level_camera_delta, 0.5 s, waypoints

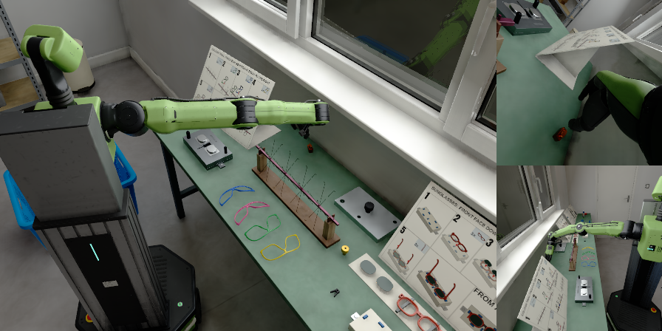R 171 1043 1275, 15 96 25, -61 -11 79, 30, tips 15 15 124, 15 78 125, 6 43 75, -10 41 65. Base. Camera 1151, -2 69 72, 100 3 0

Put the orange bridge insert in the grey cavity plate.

R501520499500500500501t500499500i500500500m500500500r500500500 B500500500
